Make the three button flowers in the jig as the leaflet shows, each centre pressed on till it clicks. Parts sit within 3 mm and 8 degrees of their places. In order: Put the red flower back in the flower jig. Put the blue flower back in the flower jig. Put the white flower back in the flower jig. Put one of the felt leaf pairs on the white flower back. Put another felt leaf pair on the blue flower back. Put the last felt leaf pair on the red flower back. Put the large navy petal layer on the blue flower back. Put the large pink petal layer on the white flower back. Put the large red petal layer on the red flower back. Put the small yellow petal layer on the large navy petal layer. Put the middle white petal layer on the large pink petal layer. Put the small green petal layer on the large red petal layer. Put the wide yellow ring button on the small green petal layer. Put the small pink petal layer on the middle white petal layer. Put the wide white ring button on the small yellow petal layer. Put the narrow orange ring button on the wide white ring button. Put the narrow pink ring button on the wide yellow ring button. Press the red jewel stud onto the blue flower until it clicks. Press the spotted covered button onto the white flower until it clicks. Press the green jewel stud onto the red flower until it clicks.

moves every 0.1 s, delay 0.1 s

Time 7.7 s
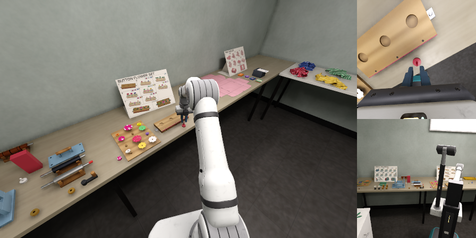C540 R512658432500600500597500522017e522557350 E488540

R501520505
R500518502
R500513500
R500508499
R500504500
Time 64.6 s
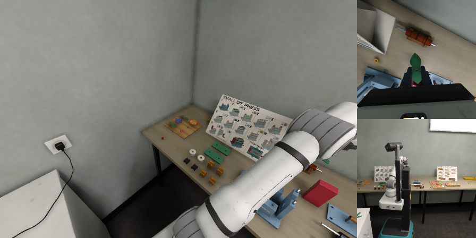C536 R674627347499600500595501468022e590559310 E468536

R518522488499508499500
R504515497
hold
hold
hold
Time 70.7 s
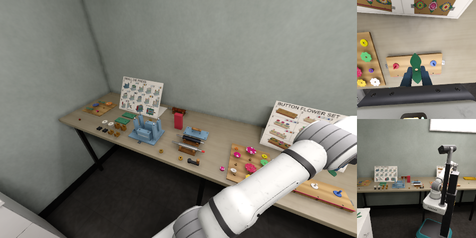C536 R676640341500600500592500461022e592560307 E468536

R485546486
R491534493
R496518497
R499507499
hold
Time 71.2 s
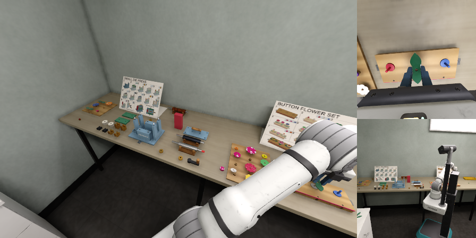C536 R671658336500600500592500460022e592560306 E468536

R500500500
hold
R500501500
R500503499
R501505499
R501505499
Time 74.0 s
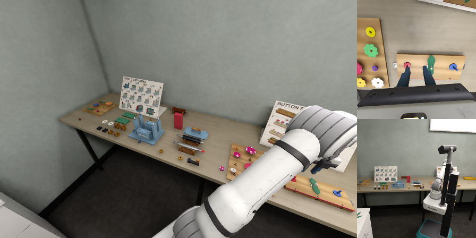C536 R655647350501600500597499475033e579548312 E468536

R449487547500488501500
R449487547500488501500
R450487547500487500500
R449487547500487500500
R449487547501488500500
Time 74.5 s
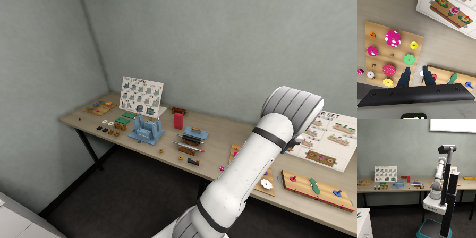C536 R629641374501600500600499497033e564542320 E468536

R449487547500488501500
R449487547500487501500
R449487547500487501500
R449487547501488500500
R449487547501488500500
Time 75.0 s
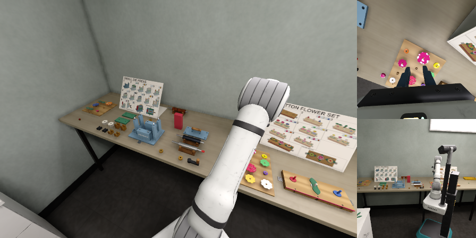C536 R603634398500600500598500519033e552540329 E468536

R450487547500487501500
R450487547500487501500
R450487547500488500500
R449487547500488500500
R450487546500488501500
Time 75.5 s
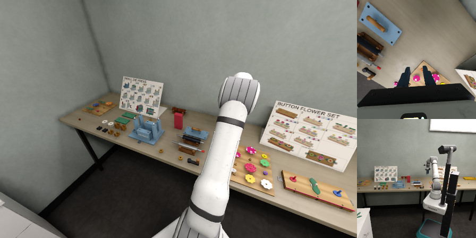C536 R578627422501600500592499540033e541545341 E468536

R453489544501488501500
R463491534501491500500
R474494523501494500500
R488497512
R496499504500499501500
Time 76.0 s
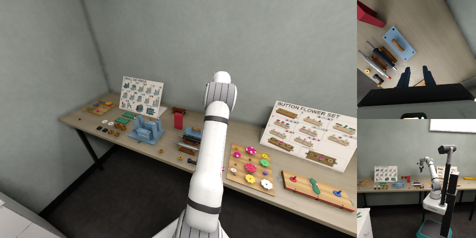C536 R559623439500600500584500554033e535552350 E468536

hold
hold
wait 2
B500500501
B502500510
B506500528
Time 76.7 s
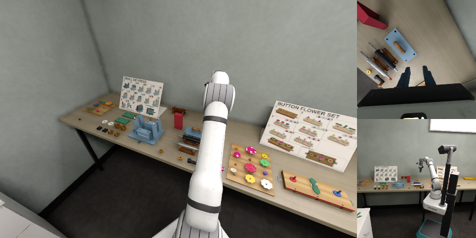C536 R558623439500600500584500554033e535552350 E468536

R499500501 B511500551
R497500501 B513501570
R497500501 B514501578
B512502576
B509503562
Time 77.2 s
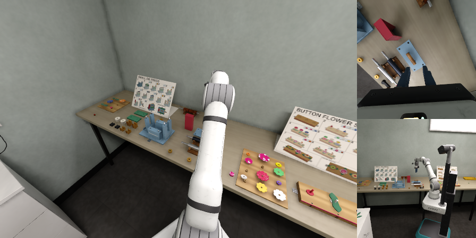C536 R557623439500600500584500554033e533553351 E468536

B504505541
R502500499 B503507521
B505508511
R501500500 B509508508
B512508504
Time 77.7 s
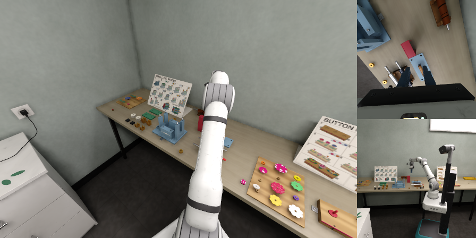C536 R558623439500600500584500554033e534553351 E468536

B516508501
B519508498
R500500500 B523508496
B526508496
R500500500 B530508496
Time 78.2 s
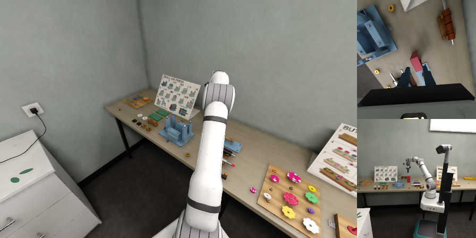C536 R558623439500600500584500554033e534552352 E468536

B533508497
B537507497
B539507498
B543507499
B545507501
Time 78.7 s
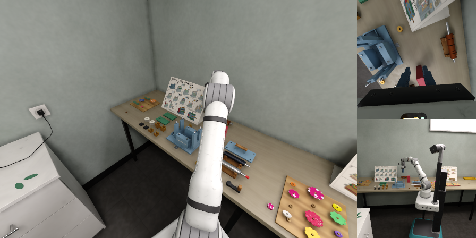C536 R558623439500600500584500554033e533553352 E468536

B548507502
B550507503
B552507503
B554506504
B555506505
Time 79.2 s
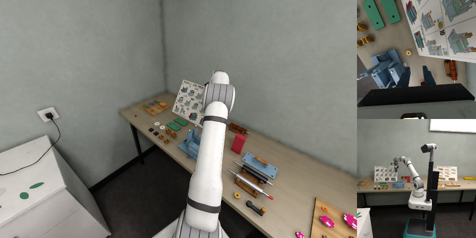C536 R558623439500600500584500554033e533552353 E468536

B556506506
B557506506
B558506506
B558506506
B558506506
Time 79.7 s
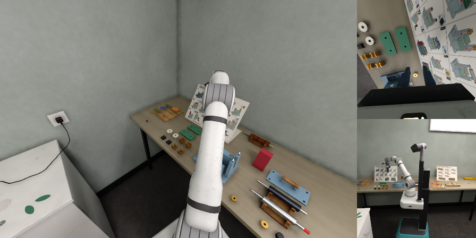C536 R558623439500600500584500554033e533552353 E468536

B557506506
B557506505
B556506505
B555506505
B552506504
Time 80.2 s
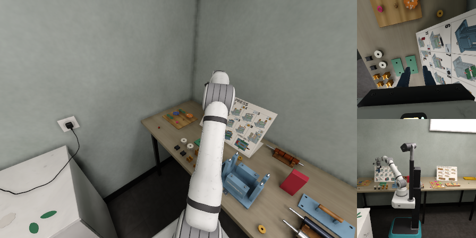C536 R558623439500600500584500554033e533552352 E468536

B551506503
B549506502
B547506501
B544506501
B542506500
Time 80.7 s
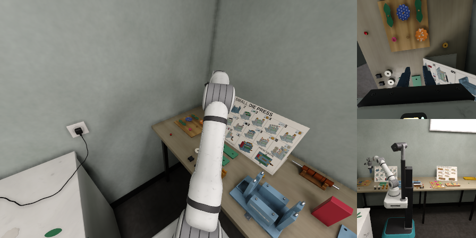C536 R558623439500600500584500554033e534552352 E468536

B539506499
B536506497
B532507496
B528507495
B525507493
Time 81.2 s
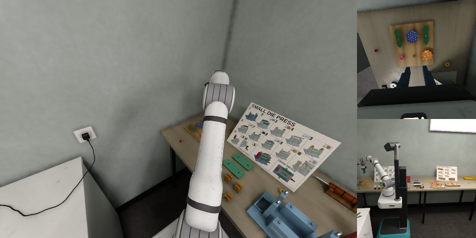C536 R558623439500600500584500554033e534552351 E468536

B521507492
B517507492
B513507492
B510507493
hold
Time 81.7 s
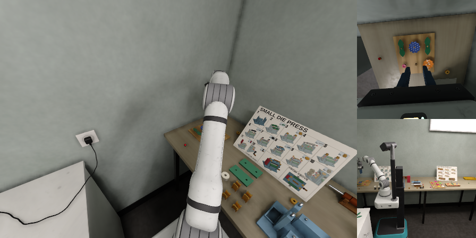C536 R558623439500600500584500554033e535552350 E468536

hold
hold
hold
hold
hold
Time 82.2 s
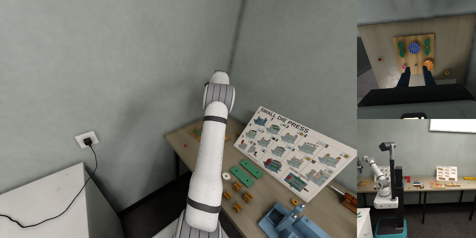C536 R558623439500600500584500554033e535552350 E468536

hold
hold
hold
R503512506 B500500500
R507526514
R511542523
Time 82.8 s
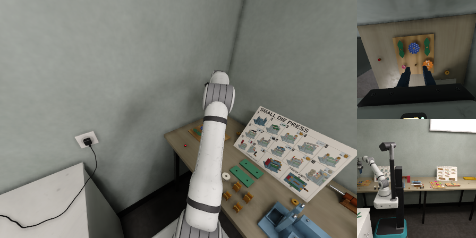C536 R559626441500600500584500554033e536556353 E468536

R513550527
R513555526
R512555524
R508545517
R505533509
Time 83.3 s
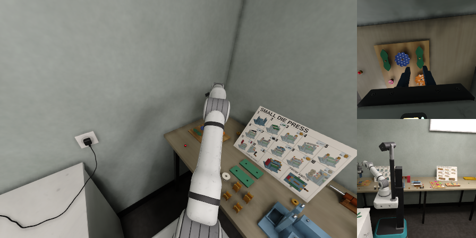C536 R565651453500600499584501554033e541579366 E468536

R502517504
hold
hold
hold
hold
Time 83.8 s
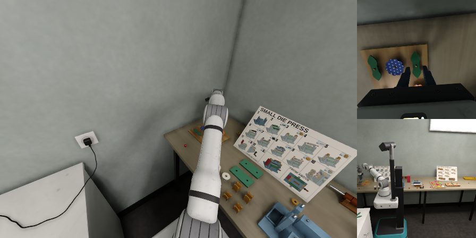C536 R565658455500600500584500554033e541582367 E468536

R500511498
R500522498
R500523498
R500514500
R500505500
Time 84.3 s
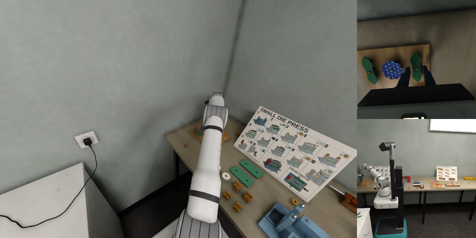C536 R565665454500600500584500554033e541584367 E468536

hold
hold
R500499499500500500483
hold
hold
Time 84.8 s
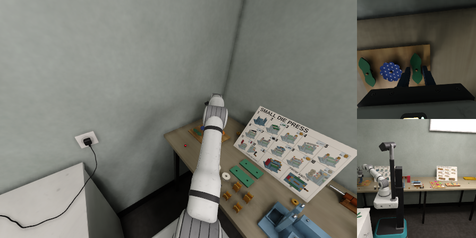C536 R565666454500600500584500554023e541584367 E468536

hold
hold
R500500500500500500493
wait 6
R500486501
R500471500500499500500
R504451495500497500500
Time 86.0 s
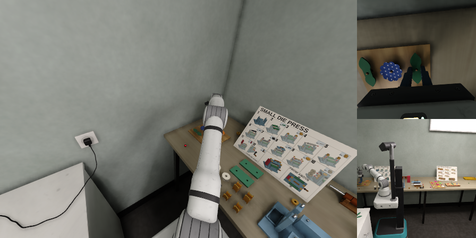C536 R565662454500600500584500554022e541582367 E468536

R509443487500495500500
R520444475500494500500
R529455462500494500500
R538471452499495500500
R541482447499495500500
